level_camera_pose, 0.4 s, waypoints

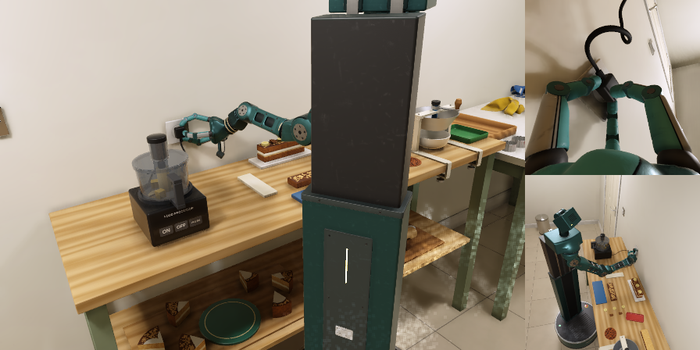R -301 449 1399, -99 0 -10, 5 -87 -49, 25, tips 0 -28 152, 4 2 142, -25 14 152. Base. Camera 619, -2 41 91, 100 5 0
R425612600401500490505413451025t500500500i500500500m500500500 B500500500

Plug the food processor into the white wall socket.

R422612603400500491505413451010t500533483i486492490m539477473
